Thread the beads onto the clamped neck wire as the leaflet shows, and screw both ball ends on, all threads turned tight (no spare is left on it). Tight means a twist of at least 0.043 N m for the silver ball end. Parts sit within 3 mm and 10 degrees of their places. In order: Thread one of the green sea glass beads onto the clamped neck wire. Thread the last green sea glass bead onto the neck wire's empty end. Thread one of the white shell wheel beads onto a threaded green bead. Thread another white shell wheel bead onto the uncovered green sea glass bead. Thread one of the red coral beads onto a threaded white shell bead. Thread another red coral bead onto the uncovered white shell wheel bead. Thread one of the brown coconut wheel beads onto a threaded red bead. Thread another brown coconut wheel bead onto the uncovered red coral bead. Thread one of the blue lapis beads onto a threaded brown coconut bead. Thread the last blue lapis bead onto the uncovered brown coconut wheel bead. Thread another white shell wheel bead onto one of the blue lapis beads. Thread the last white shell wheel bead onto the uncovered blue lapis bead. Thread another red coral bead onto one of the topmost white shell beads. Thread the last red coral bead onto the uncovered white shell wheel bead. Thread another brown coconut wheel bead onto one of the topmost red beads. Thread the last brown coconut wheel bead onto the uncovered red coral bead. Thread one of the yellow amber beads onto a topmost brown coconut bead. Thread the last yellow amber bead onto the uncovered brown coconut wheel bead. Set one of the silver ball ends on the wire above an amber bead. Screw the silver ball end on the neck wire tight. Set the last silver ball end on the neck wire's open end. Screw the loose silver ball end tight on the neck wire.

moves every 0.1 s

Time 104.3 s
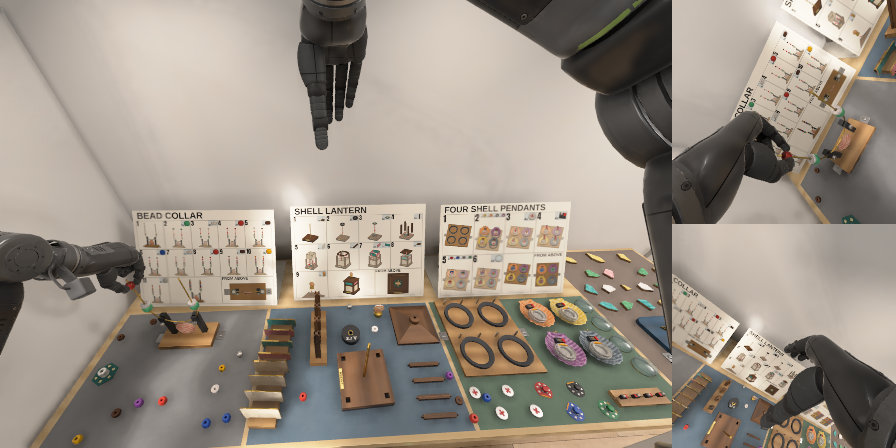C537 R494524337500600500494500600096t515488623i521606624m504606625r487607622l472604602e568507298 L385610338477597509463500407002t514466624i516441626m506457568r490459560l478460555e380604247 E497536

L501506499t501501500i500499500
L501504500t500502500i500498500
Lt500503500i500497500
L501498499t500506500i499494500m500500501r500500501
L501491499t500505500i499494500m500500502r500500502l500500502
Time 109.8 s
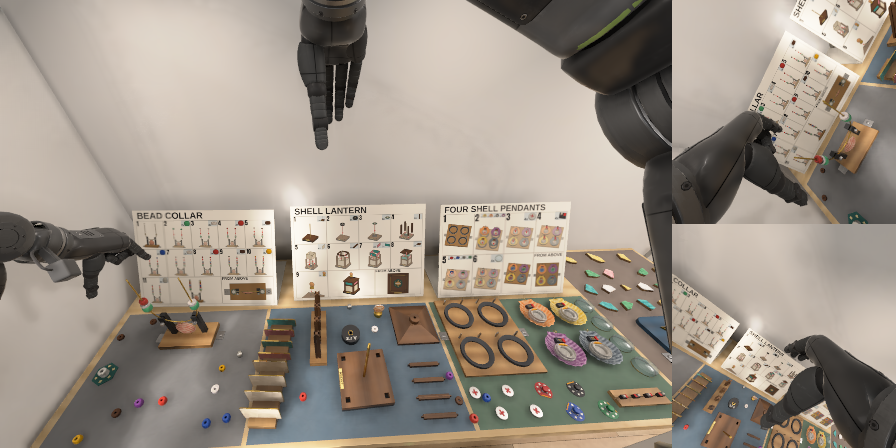C537 R494524337500600500494500600096t515488623i521606624m504606625r487607622l472604602e568507298 L385600338477597509463500407070t515512623i515399625m507456574r490460566l479461560e378599251 E497536

L502500497t501492501i500502500
L503503494t501486501i500508500
L504507490500499499500t500485500i500510500
L506511487t500487495
L508517483499499499500t500488488i500508491
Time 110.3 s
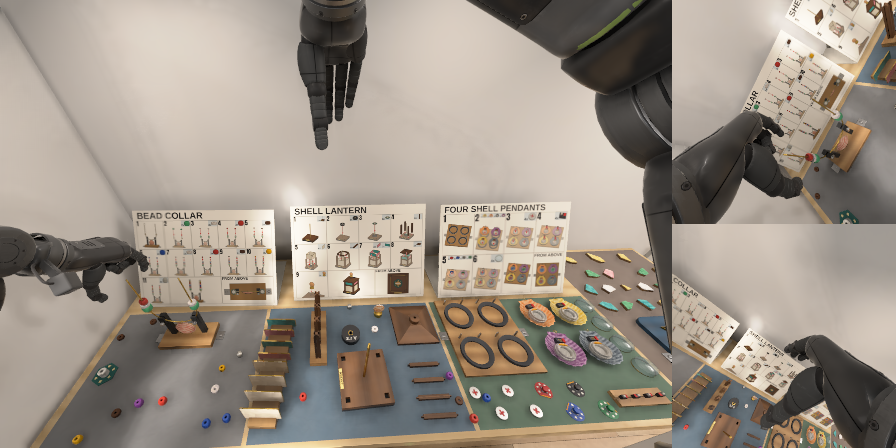C537 R494524337500600500494500600096t515488623i521606624m504606625r487607622l472604602e568507298 L387604334478597509464500407046t515494622i515410625m507456574r490460566l479461560e378601247 E497536

L509521479499500499500t500488484i500511484e507517478
L509524476499500498500t501491487i501511483
L509527475499501497500t501489493i501509490
L509528475499501497500t501490497i501510496
L509529476498502497500t500495499i501510499
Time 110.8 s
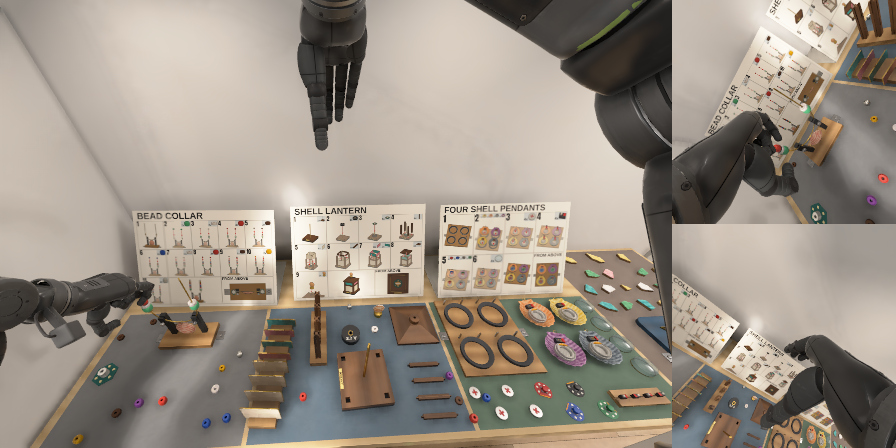C537 R494524337500600500494500600096t515488623i521606624m504606625r487607622l472604602e568507298 L391618322483598508463501407020t517477607i517428608m507456574r490460566l479461560e383611234 E497536

L508529477498502496500i501505500
L507531478498502495500i500504500
L506532480498502495500i500502500
L505533482497502495500t501498500
L505534483497502495500t501496500
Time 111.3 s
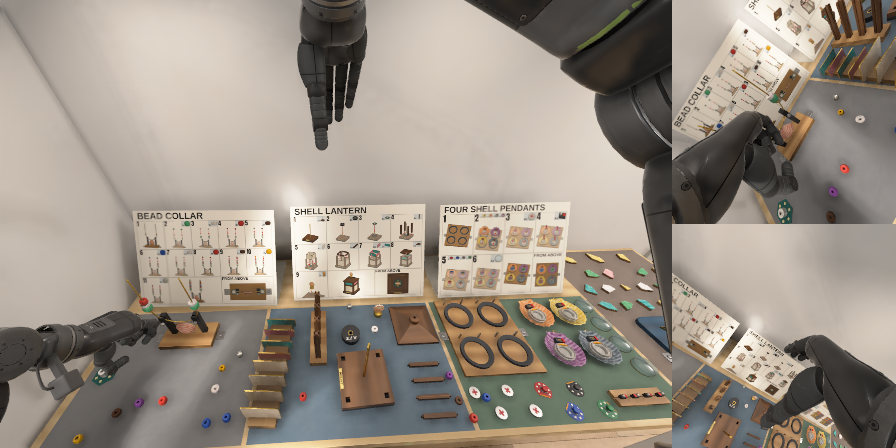C537 R494524337500600500494500600096t515488623i521606624m504606625r487607622l472604602e568507299 L394635311492600504459500409016t517476606i517433608m507456574r490460566l479461560e390617220 E497536

L506534484498501496500t500499500i500501500e518512480
L507534485498499496500t500498499i501503499m500500498r500500498l500499499
L507533485498497497500t500501500i500501500m499500500r499500500l501500500
L507529487499496497500t500497499i500502499m500500499r500500499l500500499
L507527488499496498500t500498501i499498501m500500501r500500501l500500501
